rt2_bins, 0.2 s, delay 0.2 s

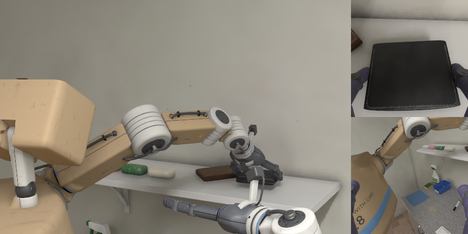R 326 -87 171, -33 94 -7, 91 30 -28, 126, tips 0 -74 146, 0 74 147. L 618 461 39, 46 57 -68, 77 -63 -1, 101, tips 0 60 147, 0 -57 147. Camera 87 -1043 525, 19 96 -19, 98 -21 -6

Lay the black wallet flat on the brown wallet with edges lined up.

0 128 128 128 128 128 128 0 128 128 128 128 128 128 122 141 135 128 128 154 80 128 128 128 128 128 128
